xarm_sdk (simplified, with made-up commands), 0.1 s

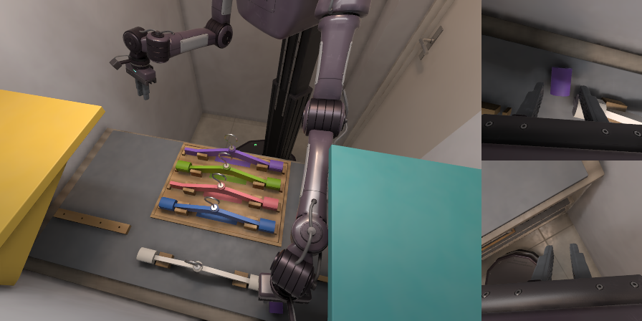R 505 -230 1004, 28 0 -96, 30 -95 9, 24. L 509 616 932, 13 16 -98, 78 -63 0, 52. Base. Camera 586 565 1595, -31 -44 -84, -82 58 -1
right.set_servo_cartesian([504.8, -230.3, 1004.2, 174.6, -15.4, 18.9])
right.set_gripper_position(184)
left.set_servo_cartesian([509.0, 615.6, 931.9, -179.9, -11.7, 50.9])
left.set_gripper_position(401)
base.move(0.0, 0.0, 0.0)

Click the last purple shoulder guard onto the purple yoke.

right.set_servo_cartesian([505.1, -230.0, 1004.1, 174.6, -15.4, 18.9])
left.set_servo_cartesian([512.1, 620.7, 912.2, -179.9, -12.1, 51.3])
